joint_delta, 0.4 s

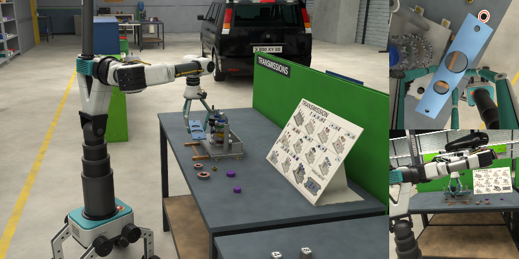R joints 81 121 -73 125 -82 90 41, 237 -490 111, 0 0 -100, -80 59 0, 60, tips 0 -47 199, 26 18 198, -26 18 198. Torso joints 283. Base. Camera -876 -1722 665, 64 70 -32, 74 -67 0

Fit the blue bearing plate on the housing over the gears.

R474364676366530657484485t500529496i497480497m503480497 T501 B500500500
